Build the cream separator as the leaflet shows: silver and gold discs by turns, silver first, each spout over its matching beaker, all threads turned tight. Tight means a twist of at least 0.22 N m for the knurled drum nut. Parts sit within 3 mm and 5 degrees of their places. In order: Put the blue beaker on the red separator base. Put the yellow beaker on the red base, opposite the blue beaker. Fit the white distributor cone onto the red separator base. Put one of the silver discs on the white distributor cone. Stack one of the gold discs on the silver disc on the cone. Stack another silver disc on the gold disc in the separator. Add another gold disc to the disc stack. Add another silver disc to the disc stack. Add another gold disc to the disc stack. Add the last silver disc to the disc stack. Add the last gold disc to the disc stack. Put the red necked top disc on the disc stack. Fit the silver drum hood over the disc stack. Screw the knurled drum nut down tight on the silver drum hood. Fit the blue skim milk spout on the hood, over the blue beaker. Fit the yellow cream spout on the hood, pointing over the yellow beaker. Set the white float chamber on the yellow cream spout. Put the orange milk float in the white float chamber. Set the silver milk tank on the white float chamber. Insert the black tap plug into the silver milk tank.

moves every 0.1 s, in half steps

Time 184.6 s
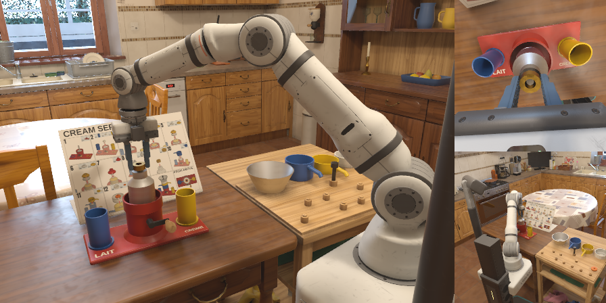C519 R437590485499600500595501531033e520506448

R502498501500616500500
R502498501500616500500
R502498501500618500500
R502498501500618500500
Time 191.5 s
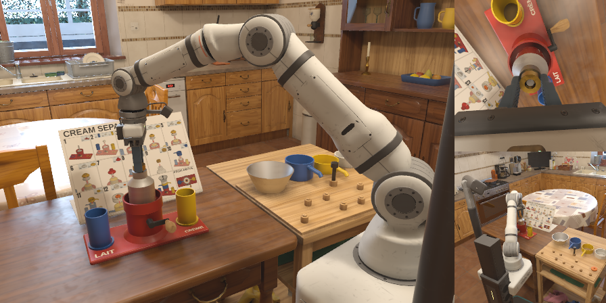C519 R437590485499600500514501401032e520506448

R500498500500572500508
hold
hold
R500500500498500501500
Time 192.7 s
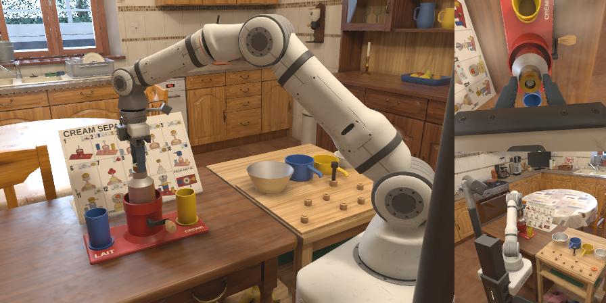C519 R437590485500600500557500417040e520507448

R500500500500388500500
R502500499500388500500
R502500499500388500500
R500500500500388500500
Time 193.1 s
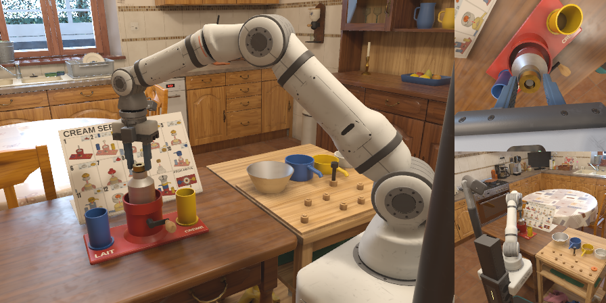C519 R438590485500600500599500483040e519507448

R500500500500390500500
R500500500500390500500
R501500498500388500500
R499498498500388500500
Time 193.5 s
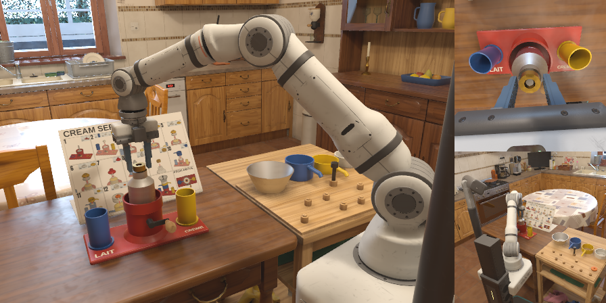C519 R438590485500600500587500549040e519507448

R500498500500388500500
R501500502500390500500
R502500501500390500500
R500500500500388500500
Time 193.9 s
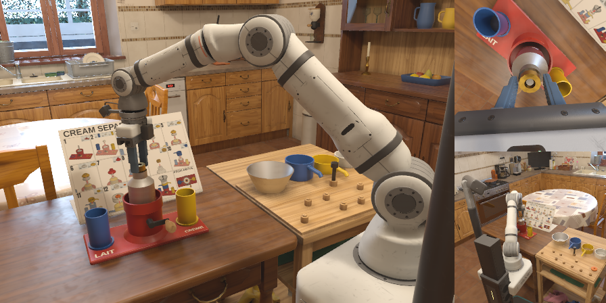C519 R438590486500600501517499599040e520506448

R500500500500388500500
R500500500500388500500
R500500500500388500500
R500498500500388500500
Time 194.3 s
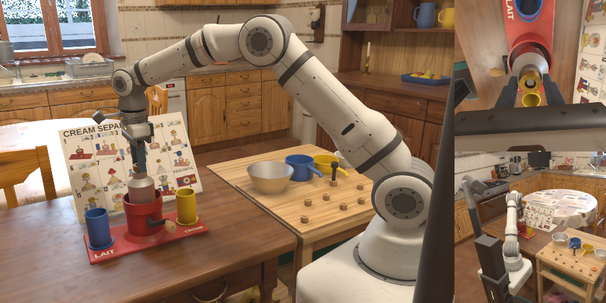C519 R438590486500600501449499586040e520506448

R500500500500390500500
R500500500500390500500
R500500500500396500500
R499498498500432500500
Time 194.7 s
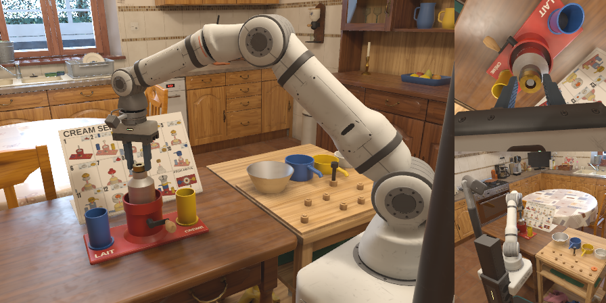C519 R437590486500600501402500520040e519507448

R499500498500472500500
hold
R502500499500500500492
hold
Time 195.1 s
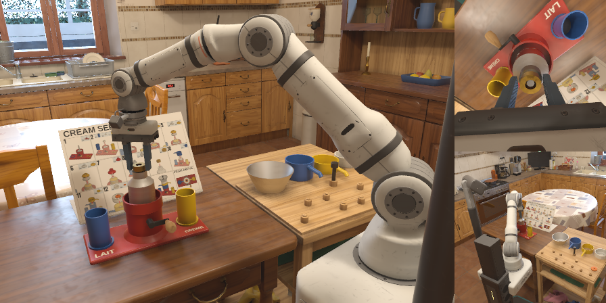C519 R437591485500600501401500514040e519507448

hold
R502498501500500500492
hold
hold
R502498501500508500500
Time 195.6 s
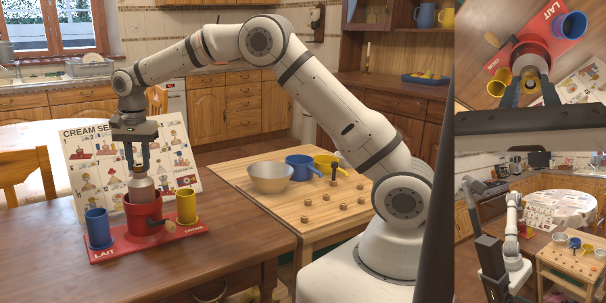C519 R437591485500600501401499514032e520506448

R502498501500548500500
R502498501500590500500
R502498501500614500500
R502498501500620500500
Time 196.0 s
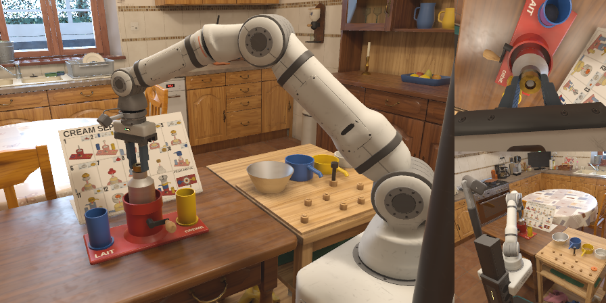C519 R437591485500600501421499561032e519507448

R502498501500620500500
R502498499500620500500
R502498499500620500500
R504498499500620500500
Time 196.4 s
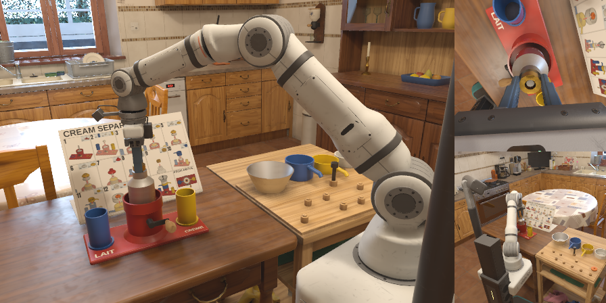C519 R437591485500600500492500600032e519507448

R504498499500620500500
R504498499500620500500
R504498499500620500500
R504498499500620500500
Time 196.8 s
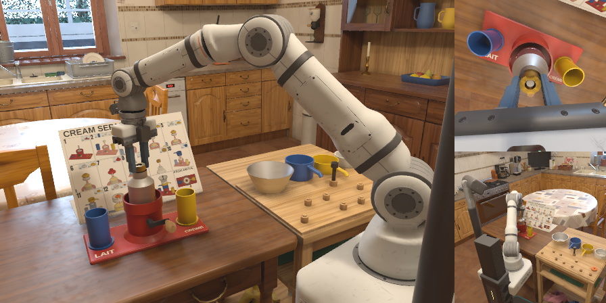C519 R437591486500600500569500572032e519507448

R504498499499620498500
R501498498499620498500
R501498498500620500500
R501498498500618500500
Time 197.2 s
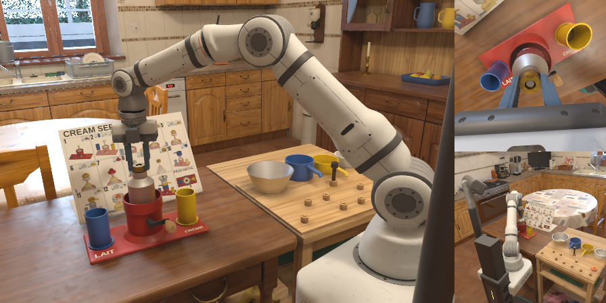C519 R437591486500600500600500496032e519507448

R501498498500618500500
R501498498500618500500
R501498498500618500500
R501498498500610500510
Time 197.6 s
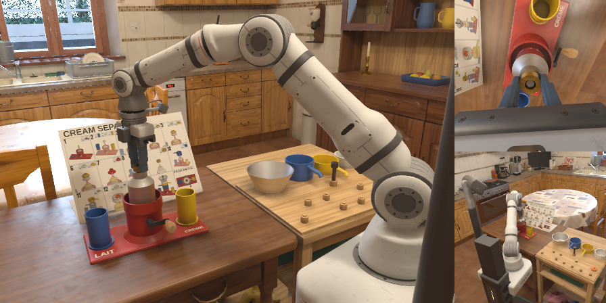C519 R437591486499600500565501424032e520506448

R501498498500572500508
R499498498500530500500
hold
hold
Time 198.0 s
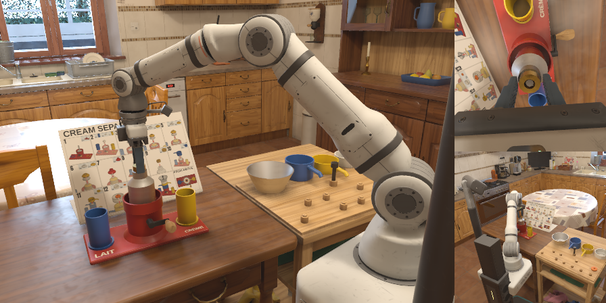C519 R437591485499600500537501407040e519507448

hold
hold
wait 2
R502500501500456500500
R502500501500410500500
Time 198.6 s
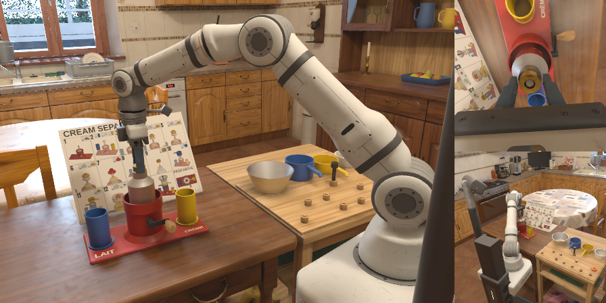C519 R437591485499600500546501411040e520507448

R500498500500388500500
R500498500500388500500
R500500500498388501500
R500500500498386501500
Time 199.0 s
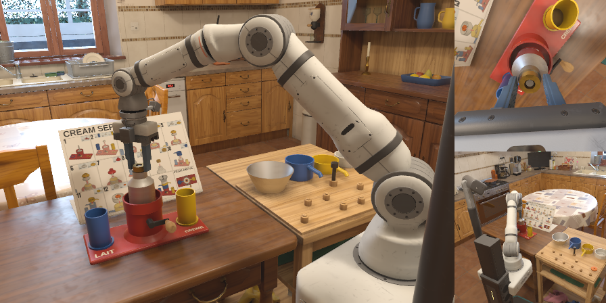C519 R438591485499600500592501461040e520507448

R500498500501386502500
R500498500501388502500
R500498500501388502500
R501500502500388500500
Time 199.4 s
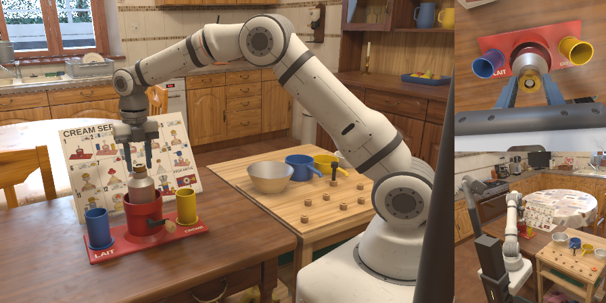C519 R437590486499600500588501548040e520506448

R500500500500386500500
R500500500500386500500
R500500500501388502500
R500500500501388502500
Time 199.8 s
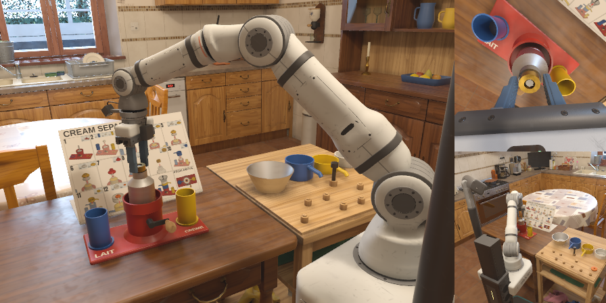C519 R437591486499600499535501594040e519507448

R502498499501386502500
R500498500500386500500
R500500500500388500500
R500500500501388502500
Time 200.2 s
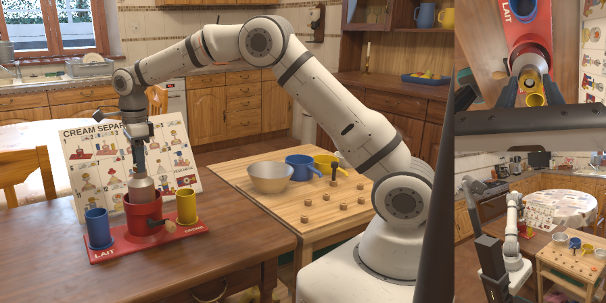C519 R437590486500600499449501586040e519507448

R502500499501388502500
R502498499501386502500
R500500500500386500500
R500500500500388500500
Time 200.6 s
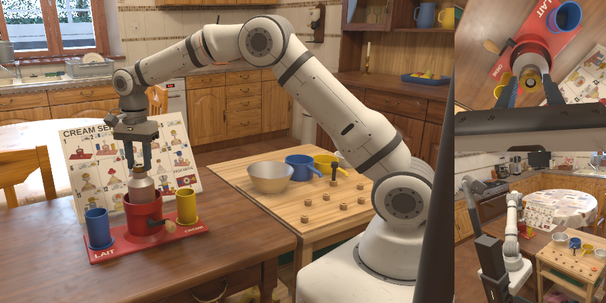C519 R438590486499600499405500532040e519507448

R500500500501388502500
R502498499501394502500
R502498499501432502500
R500500500500472500500
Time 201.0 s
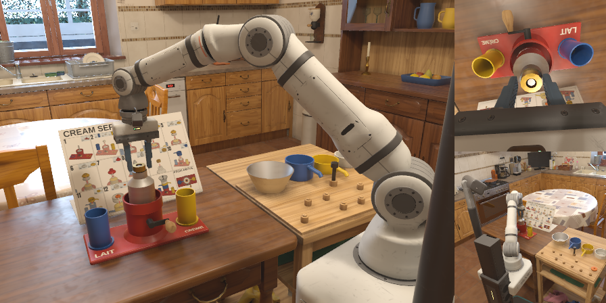C519 R438590486500600499410499456040e520507448

hold
R500500500500500500460
hold
hold
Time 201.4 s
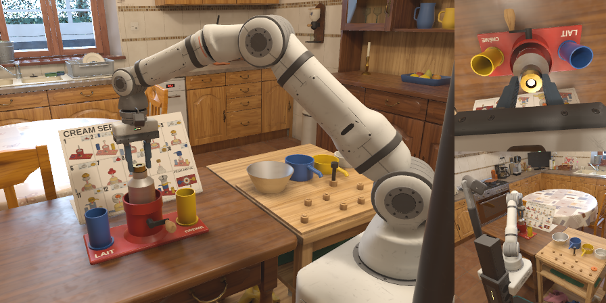C519 R438591486500600499411500454037e519507448

hold
R502498501
hold
hold
R502498501500544500500
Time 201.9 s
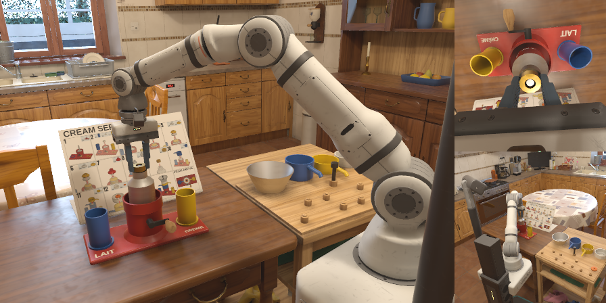C519 R437591486500600499411499454032e519507448

R502498501499588498500
R502498501499612498500
R502498501499614498500
R502498501499612498500
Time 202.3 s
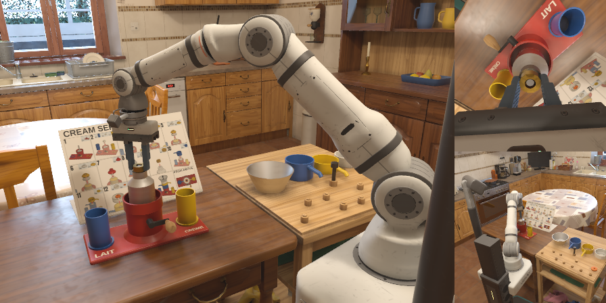C519 R437591486499600499405499531032e520507448

R502498501499612498500
R502498501499612498500
R501498502499612496500
R501498502497612497500
